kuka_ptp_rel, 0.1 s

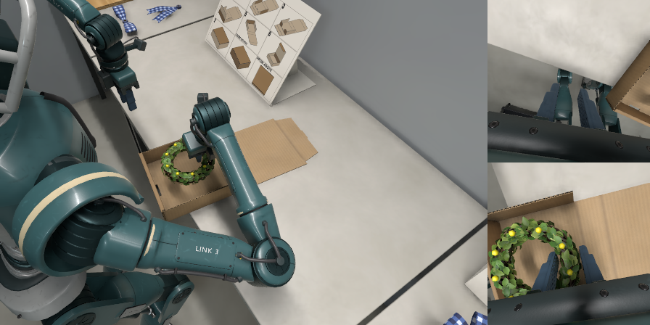R joints 53 44 -48 129 -104 98 1, 368 -121 929, 11 29 -95, 94 -33 0, 34. L joints 134 37 -126 131 -66 64 72, 321 137 969, 0 0 -100, -9 -100 0, 30. Torso joints 355. Base. Camera 44 -563 1616, 43 41 -80, 70 -72 1

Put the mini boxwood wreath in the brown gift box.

R: PTP_REL {A1 -0.37, A2 0.17, A3 -0.15, A4 0.02, A5 -0.35, A6 -0.32, A7 -0.21}
R: GRIP(26.2)
